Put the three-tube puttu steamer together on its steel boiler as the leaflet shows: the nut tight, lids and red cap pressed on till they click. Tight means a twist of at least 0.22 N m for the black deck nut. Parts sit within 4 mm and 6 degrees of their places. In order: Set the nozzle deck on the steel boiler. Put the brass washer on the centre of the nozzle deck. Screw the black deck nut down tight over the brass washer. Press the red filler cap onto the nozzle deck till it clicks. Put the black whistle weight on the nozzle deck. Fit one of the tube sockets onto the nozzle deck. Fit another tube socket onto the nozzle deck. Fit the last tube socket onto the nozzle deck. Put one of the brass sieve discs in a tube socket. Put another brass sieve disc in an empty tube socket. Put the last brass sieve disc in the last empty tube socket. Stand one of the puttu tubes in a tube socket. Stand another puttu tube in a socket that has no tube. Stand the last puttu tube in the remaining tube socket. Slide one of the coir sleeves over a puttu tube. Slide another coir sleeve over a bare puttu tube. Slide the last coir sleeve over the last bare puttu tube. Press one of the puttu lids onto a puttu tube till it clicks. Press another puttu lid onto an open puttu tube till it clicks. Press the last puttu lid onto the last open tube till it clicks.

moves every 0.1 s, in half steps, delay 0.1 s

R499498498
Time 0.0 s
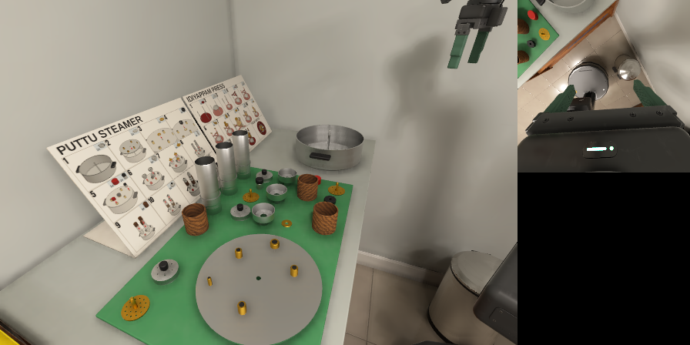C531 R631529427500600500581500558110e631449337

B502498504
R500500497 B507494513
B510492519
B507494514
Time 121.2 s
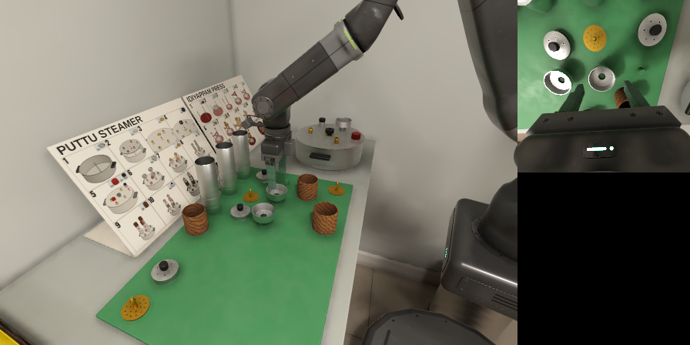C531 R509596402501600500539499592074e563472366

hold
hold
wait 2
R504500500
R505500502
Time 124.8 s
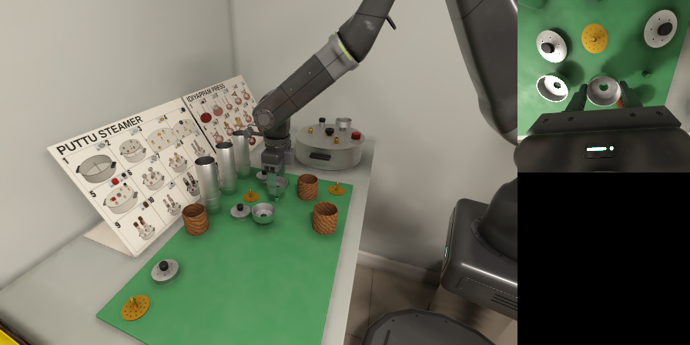C531 R509601403500600500539500592059e561474367

R535466572
R540476585
R543476588
R544476590
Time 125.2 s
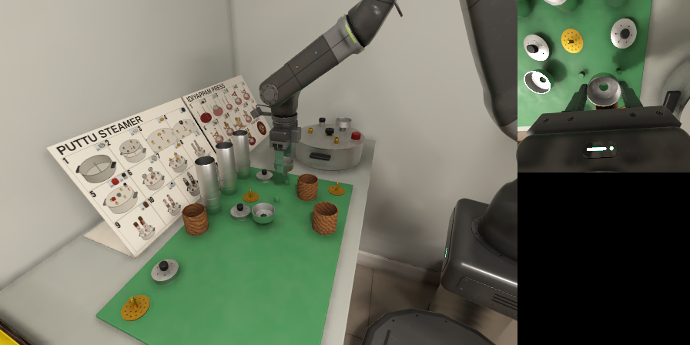C531 R515593416500600500539500592059e568471373

R542476591
R542478591
R544478590
R544476590
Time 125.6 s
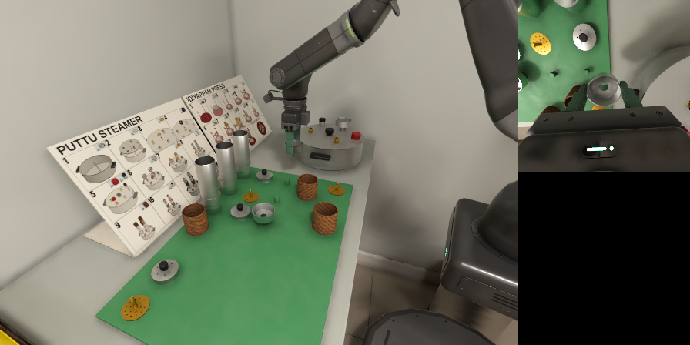C531 R525587439500600500539500592059e573471383

R541476589
R541476589
R543478588
R544476590
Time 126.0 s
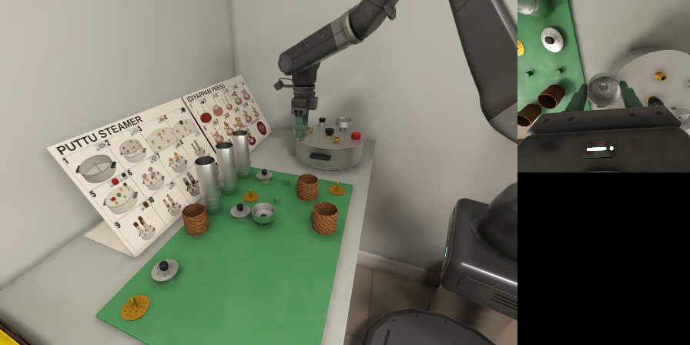C531 R534583459500600500539500592059e578474393

R541478587
R537480578
R532484565
R521492543
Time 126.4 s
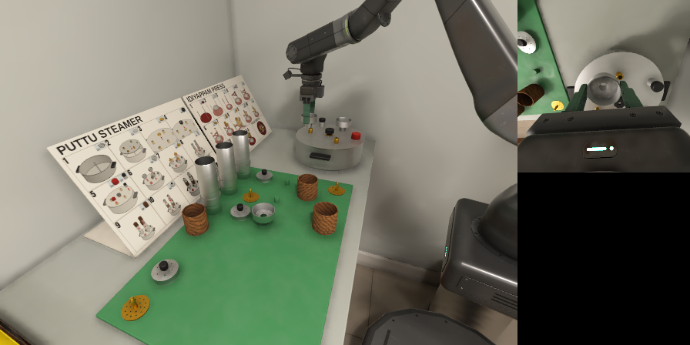C531 R543578478500600500539500592059e581479404

R511502523
R506502509
R503498501
hold
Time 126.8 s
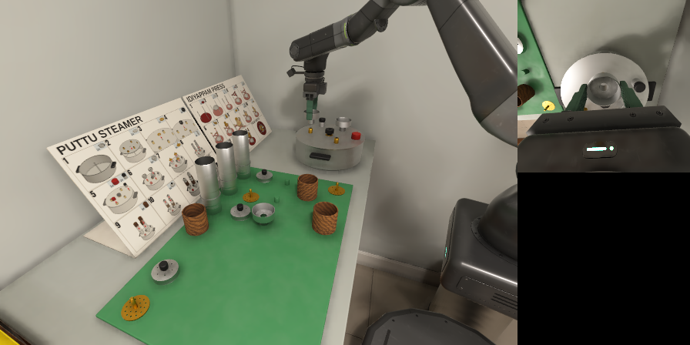C531 R547578485500600500539500592059e582482408

hold
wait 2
R498496494
hold
hold
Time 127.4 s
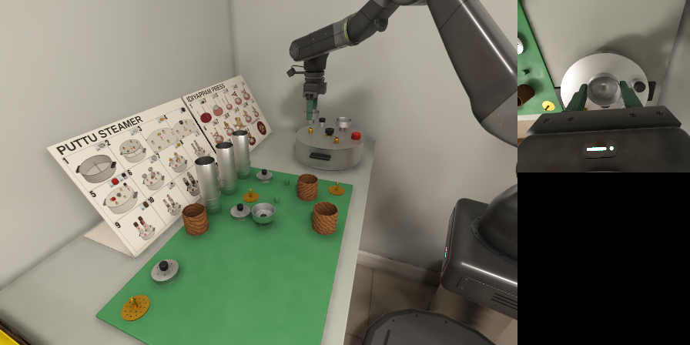C531 R546578485500600500539500592059e582482408

hold
R501510497
R501524497
R499526498
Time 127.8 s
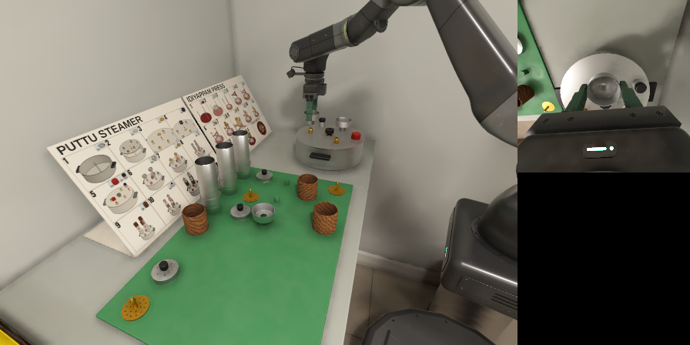C531 R546579485500600500539500592059e582482408

R499520498
R500518496
R501520497
R501518497
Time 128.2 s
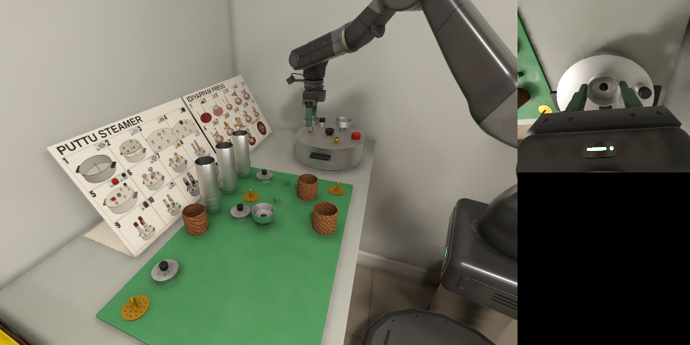C531 R546585485500600500539500592059e581484409

R501514497
hold
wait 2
R499500498500500500515
hold
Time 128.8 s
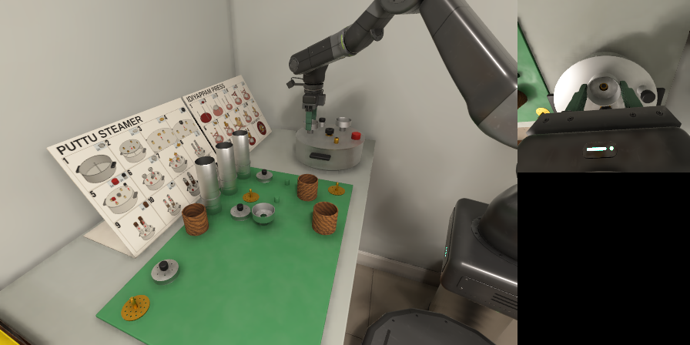C531 R546588485500600500539500592059e580486410

hold
hold
hold
R501496497
R501484497
